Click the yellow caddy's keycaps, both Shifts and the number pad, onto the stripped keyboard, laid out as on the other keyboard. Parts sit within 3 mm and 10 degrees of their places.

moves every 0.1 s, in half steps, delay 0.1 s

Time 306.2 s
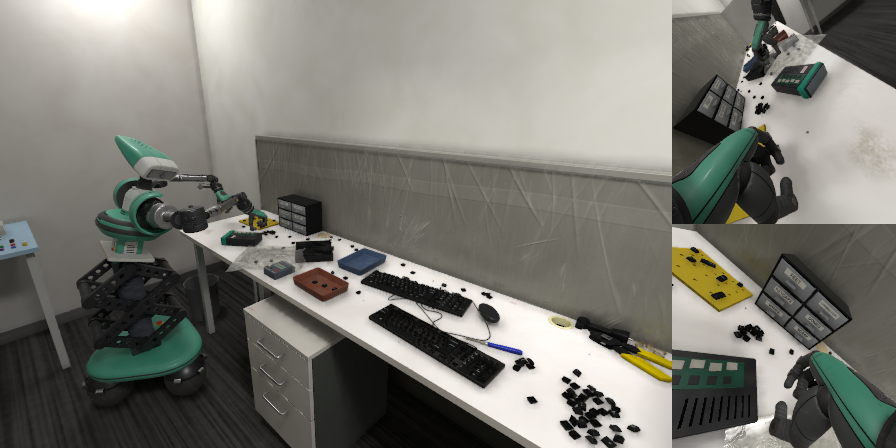C519 R397649672500600500567500574010t518529607i517565608m507543574r490540566l478539559e362599568 L329649754500600500419500559009t517471606i518436608m507457574r490460566l479461560e230599768

B502534499
B502526499
B501518500
hold
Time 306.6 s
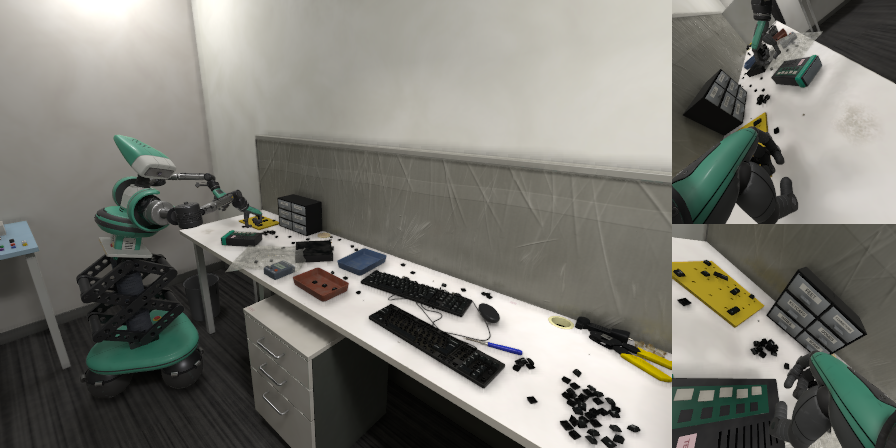C519 R389649682500600500567500574010t518529607i517565608m507543574r490540566l478539559e353599580 L322649764500600500420500559009t517471606i518436608m507457574r490460566l479461560e221599780

hold
hold
hold
hold
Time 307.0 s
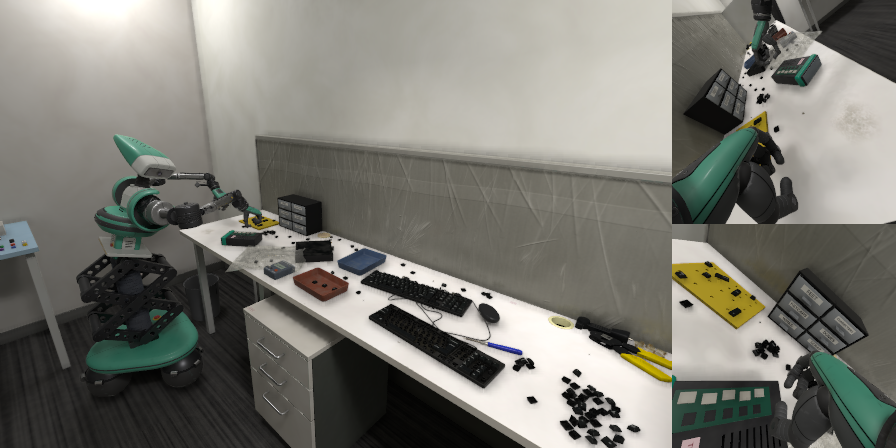C519 R389649682500600500567500574010t518529607i517565608m507543574r490540566l478539559e352599581 L322649764500600500420500559009t517471606i518436608m507457574r490460566l479461560e220599782

hold
hold
hold
hold
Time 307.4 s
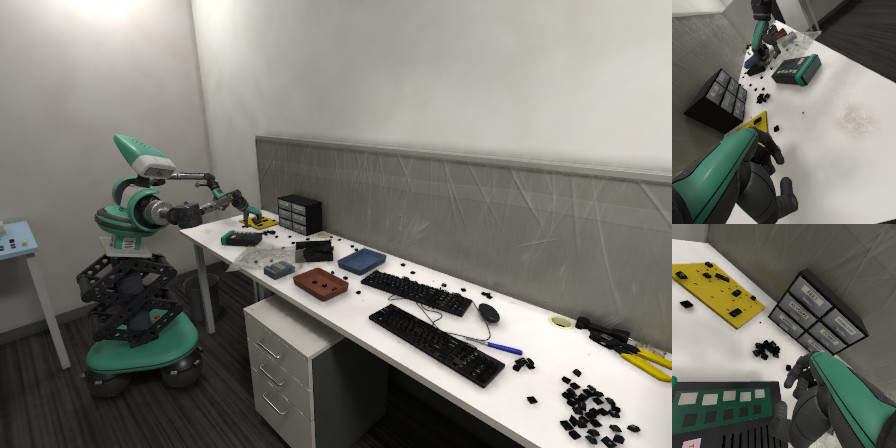C519 R389649683500600500567500574010t518529607i517565608m507543574r490540566l478539559e352599581 L321649765500600500420500559009t517471606i518436608m507457574r490460566l479461560e220599782

B503500499
B511500496
B520499493
B525499491
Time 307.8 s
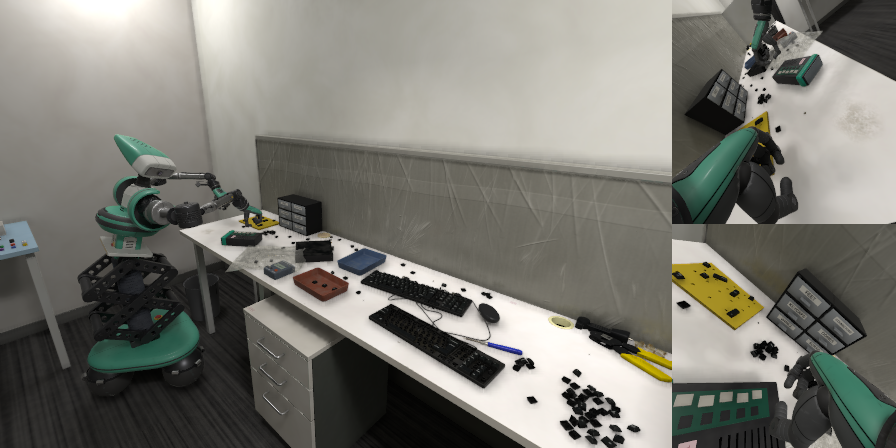C519 R391648683500600501567499574010t518529607i517565608m507543574r490540566l478539559e353599582 L324648766501600500420500560009t517471606i518436608m507457574r490460566l479461560e222599783

B525499491
B520500492
B511500496
hold
